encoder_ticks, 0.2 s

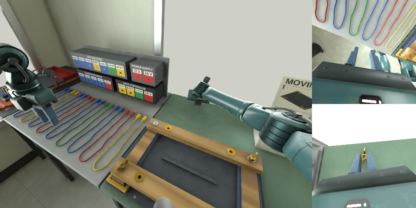R joints 75 17 -83 47 -141 55 61, 750 -209 37, 68 -20 -71, -28 -96 0, 16. L joints 100 73 -89 105 -85 99 17, 418 381 165, 0 0 -100, -25 -97 -1, 34. Torso joints 335. Base. Camera 116 4 472, 80 4 -60, 5 -100 0
2901,2240,1108,2585,440,2674,2746,16,3183,2882,1036,3242,1082,3178,2245,34,335,0,0,2048

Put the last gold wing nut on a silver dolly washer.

2904,2250,1108,2611,439,2685,2750,0,3183,2882,1036,3242,1082,3178,2245,34,335,0,0,2048
